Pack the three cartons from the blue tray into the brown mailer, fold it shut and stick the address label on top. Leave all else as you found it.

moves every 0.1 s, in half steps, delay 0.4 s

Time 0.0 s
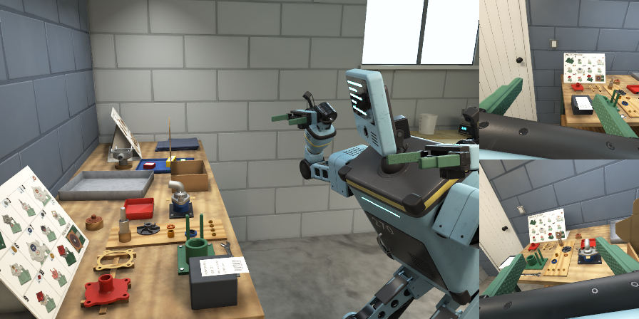C516 R537563611411507455455504589110e582627671 L581555433401507485487520597110e685594400

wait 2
B500498500
B501495499
B502493499
B502491498
B502488498
B502486498
B503484498
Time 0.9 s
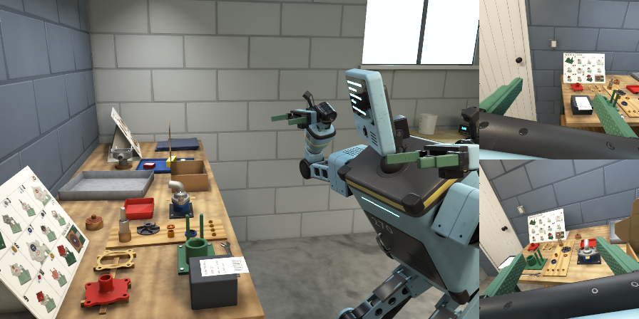C516 R537563612411507455455504589110e582627672 L581555434401507485487520597110e685594401

B504482497
B504480496
B504478496
B505476496
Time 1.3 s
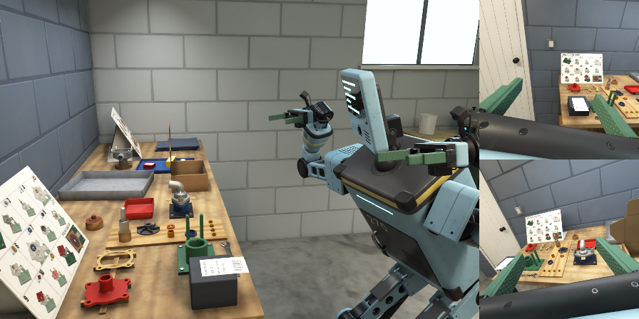C516 R534563617411507455455504589110e580627677 L577555439401507486487520597110e681594405

B505474496
B505473495
B505471495
B506469495
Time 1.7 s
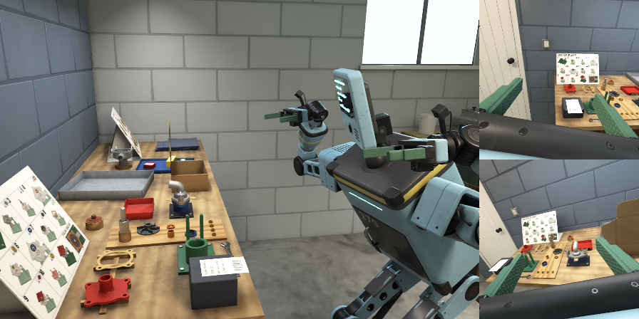C516 R530563626410507456456504590110e577627685 L571555448401507487488520597110e675594412

B506468495
B507467495
B507466494
B507464494
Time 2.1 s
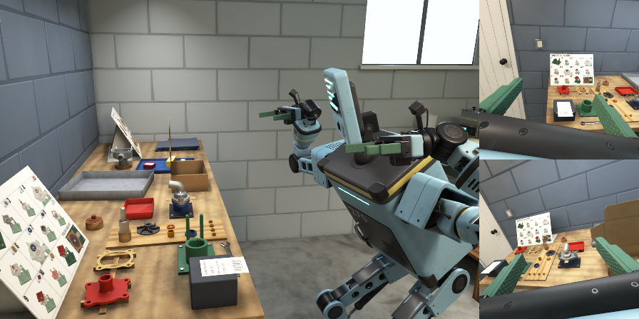C516 R525563639410507458458504591110e573627696 L563555459401507488490520598110e667594422

B507463494
B507462494
B507461493
B507461493
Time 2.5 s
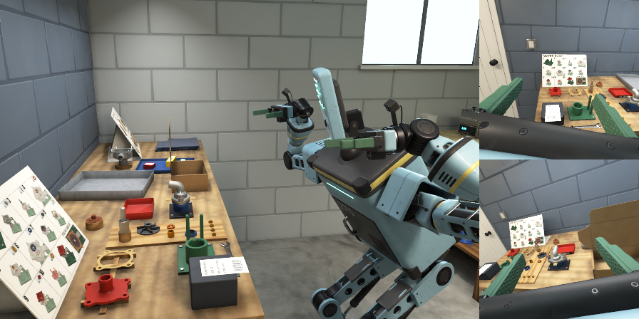C516 R518563653409507459459504591110e567627710 L553555473401507490491520598110e657594434

B508460493
B508460494
B508460494
B507460493
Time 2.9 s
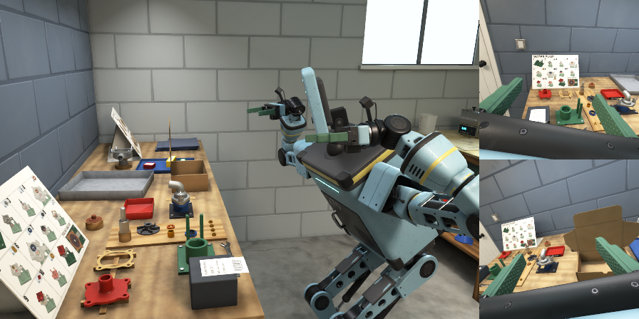C516 R512563671408507461461504592110e561627726 L543555490401507492493520598110e646594449

B507460493
B508460493
B508460493
B508460493
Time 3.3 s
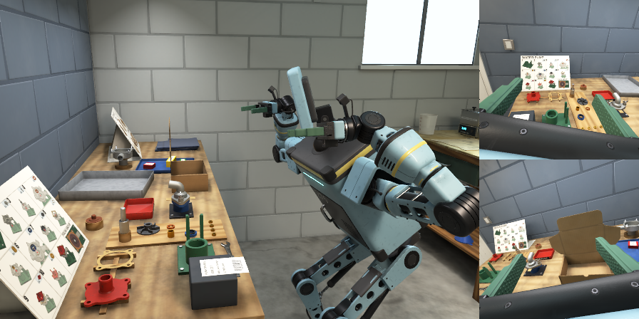C516 R505563688407507463463504593110e556627743 L533555507400507494495520598110e635594464

B507461494
B507462494
B507463494
B507463494
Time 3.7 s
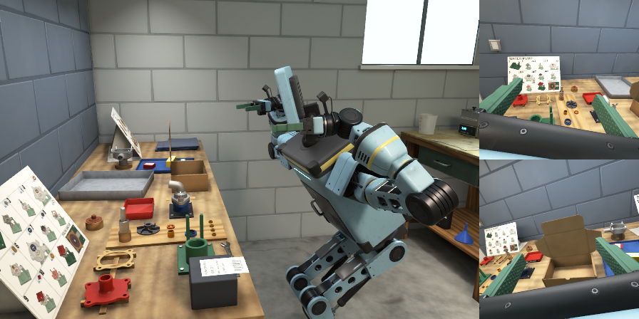C516 R498563707407507465465504594110e551627760 L522555525400507496497520598110e624594479

B507464494
B507466494
B506467494
B506468495
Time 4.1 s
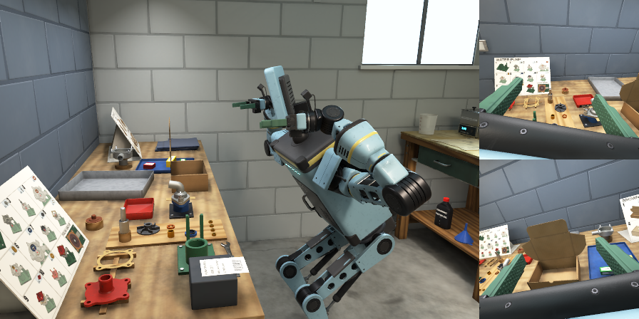C516 R492563724406507466467504594110e546627776 L513555542400507498499520598110e613594495

B506470495
B506472495
B505473496
B505475496
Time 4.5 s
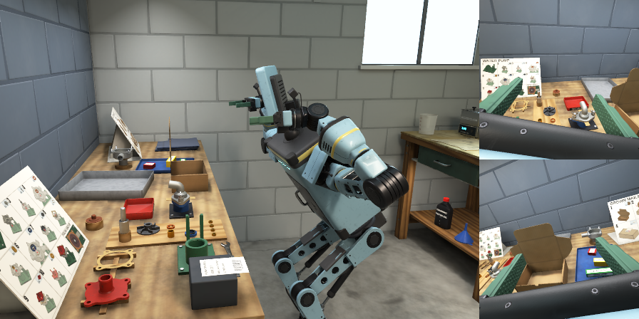C516 R488563740405507468468504595110e542627791 L505555557400507500501520598110e604594508

B504477496
B504479496
B504480497
B503482497
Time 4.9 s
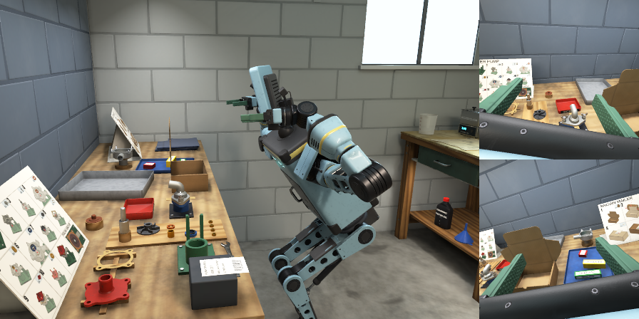C516 R484563753405507469470504595110e538627804 L499555570400507501502520598110e597594520

B503485498
B503487498
B502489498
B501492498
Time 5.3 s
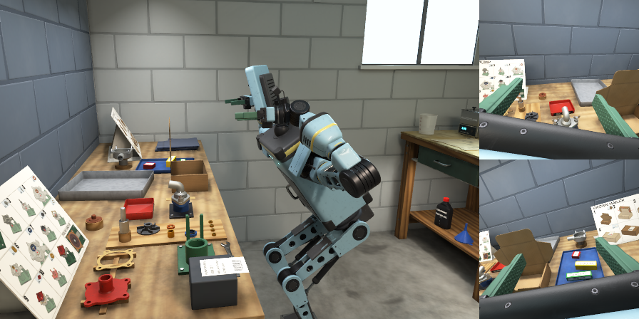C516 R481563762405507470471504596110e536627813 L494555579400507502503520598110e592594529

B501494499
B501496500
hold
hold
